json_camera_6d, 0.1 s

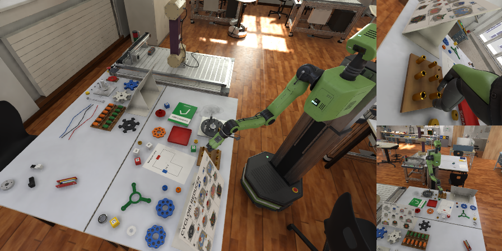R 156 158 1247, -24 47 85, -72 50 -48, 12, tips 15 28 124, 15 66 126, 6 44 74, -10 40 66. Base. Camera 1789, 3 -67 -74
{"arm": {"position": [0.156, 0.158, 1.247], "rotation": [0.647, 0.731, -0.218, -0.723, 0.495, -0.483], "gripper": 0.012, "thumb": [0.015, 0.028, 0.124], "index": [0.015, 0.066, 0.126], "middle": [0.006, 0.044, 0.074], "ring": [-0.010, 0.040, 0.066]}, "base": [0.000, 0.000, 0.000]}

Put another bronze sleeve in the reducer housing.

{"arm": {"position": [0.156, 0.158, 1.247], "rotation": [0.645, 0.733, -0.217, -0.724, 0.495, -0.481], "gripper": 0.004, "thumb": [0.015, 0.033, 0.124], "index": [0.015, 0.060, 0.126], "middle": [0.006, 0.044, 0.074], "ring": [-0.010, 0.041, 0.065]}, "base": [0.000, 0.000, 0.000]}
